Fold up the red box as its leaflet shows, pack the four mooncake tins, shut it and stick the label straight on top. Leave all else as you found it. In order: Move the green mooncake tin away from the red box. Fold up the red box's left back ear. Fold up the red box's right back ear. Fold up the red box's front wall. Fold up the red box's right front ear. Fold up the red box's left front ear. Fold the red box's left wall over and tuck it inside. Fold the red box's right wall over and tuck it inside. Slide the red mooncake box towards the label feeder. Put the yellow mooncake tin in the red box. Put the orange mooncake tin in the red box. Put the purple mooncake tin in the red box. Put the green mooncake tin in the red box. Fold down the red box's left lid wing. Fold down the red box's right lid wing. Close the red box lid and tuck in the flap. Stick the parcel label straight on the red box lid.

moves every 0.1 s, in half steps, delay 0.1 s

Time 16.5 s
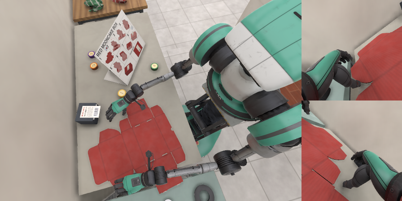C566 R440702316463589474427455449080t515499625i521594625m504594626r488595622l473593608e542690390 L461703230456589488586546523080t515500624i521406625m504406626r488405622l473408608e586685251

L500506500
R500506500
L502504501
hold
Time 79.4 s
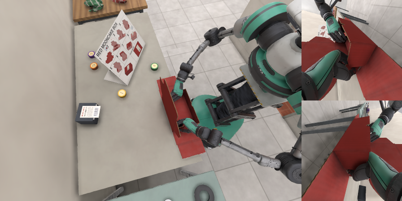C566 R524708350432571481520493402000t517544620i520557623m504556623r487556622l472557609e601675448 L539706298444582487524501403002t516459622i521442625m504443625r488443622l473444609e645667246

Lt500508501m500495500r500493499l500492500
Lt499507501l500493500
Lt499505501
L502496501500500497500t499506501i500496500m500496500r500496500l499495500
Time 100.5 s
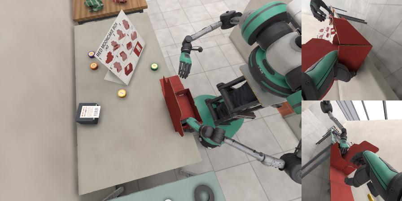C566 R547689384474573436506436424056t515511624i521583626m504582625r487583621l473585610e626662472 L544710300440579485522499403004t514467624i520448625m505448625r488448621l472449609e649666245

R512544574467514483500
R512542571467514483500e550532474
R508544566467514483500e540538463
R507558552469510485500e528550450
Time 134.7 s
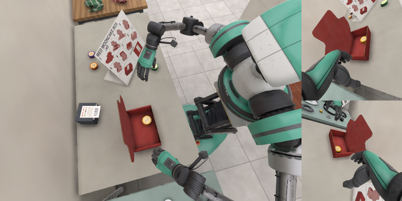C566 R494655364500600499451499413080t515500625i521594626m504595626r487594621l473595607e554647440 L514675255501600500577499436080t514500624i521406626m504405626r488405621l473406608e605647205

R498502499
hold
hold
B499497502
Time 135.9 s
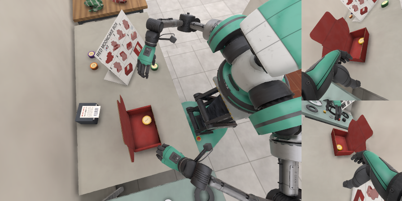C566 R494655369500600500457500410080t515500625i521594626m504595626r487594621l473595607e550647448 L520676261501600500580499440080t514500624i521406626m504405626r488405621l473406608e613647215

B488468523
B487466525
B486463527
B485460528
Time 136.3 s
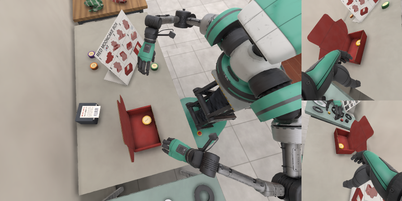C566 R494655374500600500463500407080t515500625i521594626m504595626r487594621l473595607e545647457 L527676269501600500584499446080t514500624i521406626m504405626r488405621l473406608e622647228

B484457531
B484455532
B483453534
B482451535
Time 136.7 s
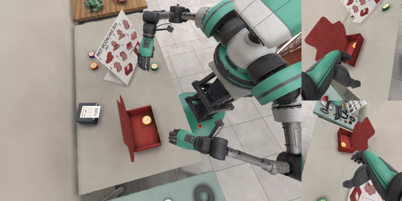C566 R493655382500600500471500404080t515500625i521594626m504595626r487594621l473595607e537647468 L535676280501600500588499453080t514500624i521406626m504405626r488405621l473406608e633647247

B481449536
B481448537
B481446538
B480445540
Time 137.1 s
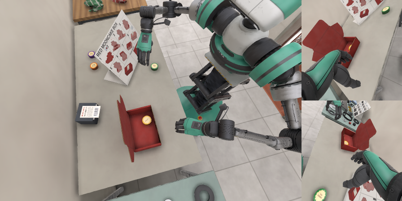C566 R492655391500600500481500402080t515500625i521594626m504595626r487594621l473595607e527647481 L544676294501600500593499463080t514500624i521406626m504405626r488405621l473406608e645647271

B480443541
B479443541
B479442541
B479442541
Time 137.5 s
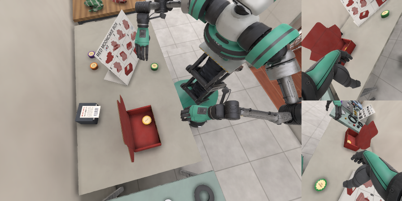C566 R489655401501600500492500400080t515500625i521594626m504595626r487594621l473595607e513647494 L552676311501600500596499474080t514500624i521406626m504405626r488405621l473406608e654647299

B479441542
B479441542
B479442542
B479442542
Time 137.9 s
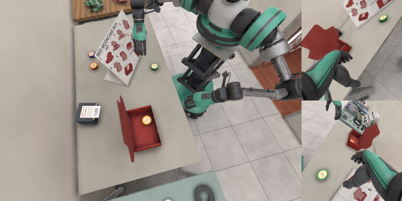C566 R484655411501600500504500400080t515500625i521594626m504595626r487594621l473595607e498647506 L558676329501600500599499485080t514500624i521406626m504405626r488405621l473406608e661647329

B479443541
B480443541
B480444540
B480445539
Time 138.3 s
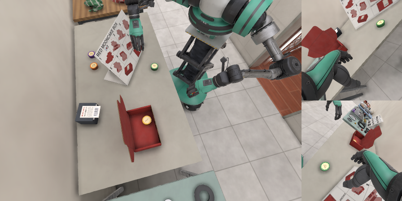C566 R479655420500600500515500401080t515500625i521594626m504595626r487594621l473595607e482647516 L562676346501600500600499497080t514500624i521406626m504405626r488405621l473406608e664647359

B480447538
B481448537
B482450536
B483452534
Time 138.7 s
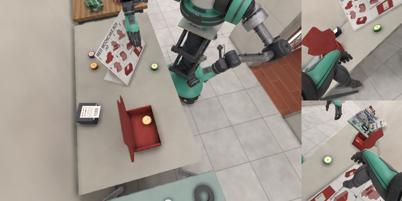C566 R474655428501600500526500403080t515500625i521594626m504595626r487594621l473595607e465647523 L563676364501600500600499507080t514500624i521406626m504405626r488405621l473406608e664647387

B483454533
B484456531
B484458530
B485461528
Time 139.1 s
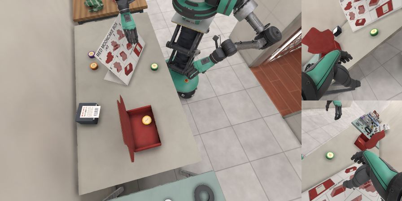C566 R468655434501600500535500406080t515500625i521594626m504595626r487594621l473595607e451647528 L563676378501600500599499516080t514500624i521406626m504405626r488405621l473406608e661647412

B486464526
B488467524
B489469522
B489472520
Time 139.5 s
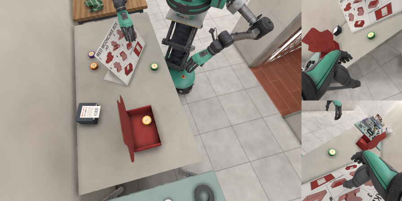C566 R463655438501600500541500409080t515500625i521594626m504595626r487594621l473595607e439647532 L562676390501600501597499524080t514500624i521406626m504405626r488405621l473406608e657647431

B490475518
B492479516
B493482513
B494485510
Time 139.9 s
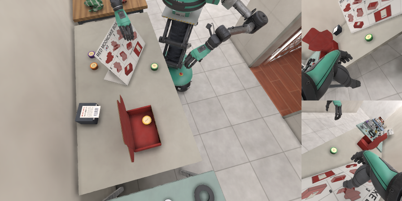C566 R460655441501600500546500411080t515500625i521594626m504595626r487594621l473595607e430647533 L561675397501600500596499528080t514500624i521406626m504405626r488405621l473406608e654647444

B495488508
B497492506
B498495504
hold
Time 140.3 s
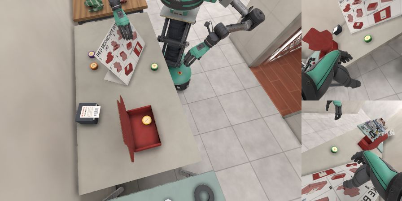C566 R458655442501600500548500412080t515500625i521594626m504595626r487594621l473595607e426647534 L560675401501600501595499530080t514500624i521406626m504405626r488405621l473406608e652647450

hold
hold
hold
hold
R500448500499502502500
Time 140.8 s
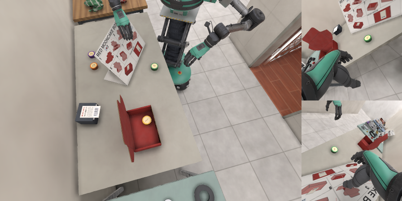C566 R458655442501600500548500412080t515500625i521594626m504595626r487594621l473595607e426647534 L561676401501600501595499531080t514500624i521406626m504405626r488405621l473406608e652647451

R497394497498504506500
R478370492497506507500
R453388485498508509500
R416424473497510510500
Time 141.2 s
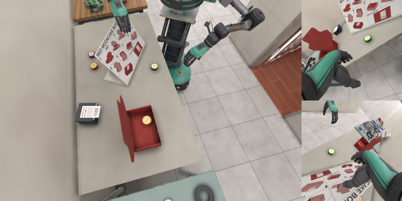C566 R456638441497600499546500411080t515500625i521594626m504595626r487594621l473595607e425642525 L561676401501600501595499531080t514500624i521406626m504405626r488405621l473406608e652647451

R388462466496510512500
R372490461496510512500
R369500461496510512500
R368504460497512513500
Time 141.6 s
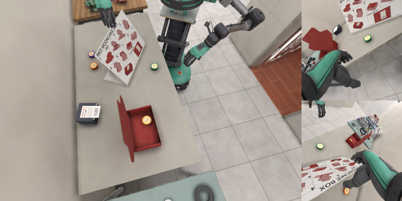C566 R436627435490599496540500408080t515500625i521594626m504595626r487594621l473595607e425636518 L560676401501600501595499531080t514500624i521406626m504405626r488405621l473406608e652647451

R368506460496512515500
R369508458494510513500
R371514459494510513500
R379536461496510515500
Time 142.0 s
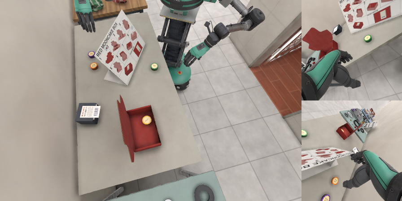C566 R410627427483598495532501405080t515500625i521594626m504595626r487594621l473595607e425632513 L561676401501600501595499531080t514500624i521406626m504405626r488405621l473406608e652647451

R393564467496510515500
R425602478496506512500
R458628489497504507500
R484642497
